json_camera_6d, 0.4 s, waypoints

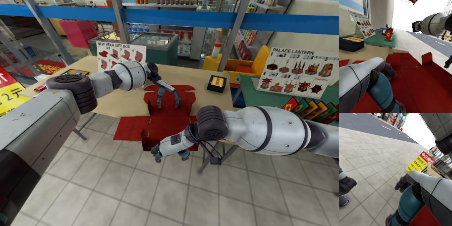R 9 195 490, 0 67 74, -100 0 0, 89, tips 22 5 153, 30 113 155, 6 116 154. L -8 -49 736, 0 99 13, -100 0 -1, 89, tips 21 -3 153, 30 -112 155, 6 -114 154. Base. Head 0 48. Camera 1346, 0 -67 -74
{"right": {"position": [0.009, 0.195, 0.490], "rotation": [0.002, 0.743, -0.669, -1.000, 0.002, -0.001], "gripper": 0.089, "thumb": [0.022, 0.005, 0.153], "index": [0.030, 0.113, 0.155], "middle": [0.006, 0.116, 0.154]}, "left": {"position": [-0.008, -0.049, 0.736], "rotation": [0.012, 0.132, -0.991, -1.000, 0.002, -0.012], "gripper": 0.089, "thumb": [0.021, -0.003, 0.153], "index": [0.030, -0.112, 0.155], "middle": [0.006, -0.114, 0.154]}, "base": [0.000, 0.000, 0.000], "head": [0.000, 0.837]}

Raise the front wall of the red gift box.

{"right": {"position": [0.009, 0.211, 0.524], "rotation": [0.002, 0.745, -0.667, -1.000, 0.001, -0.002], "gripper": 0.091, "thumb": [0.022, 0.002, 0.153], "index": [0.030, 0.113, 0.155], "middle": [0.006, 0.114, 0.154]}, "left": {"position": [-0.009, -0.038, 0.747], "rotation": [0.012, 0.135, -0.991, -1.000, 0.001, -0.012], "gripper": 0.090, "thumb": [0.021, -0.003, 0.153], "index": [0.030, -0.113, 0.154], "middle": [0.006, -0.113, 0.154]}, "base": [0.000, 0.000, 0.000], "head": [0.001, 0.837]}
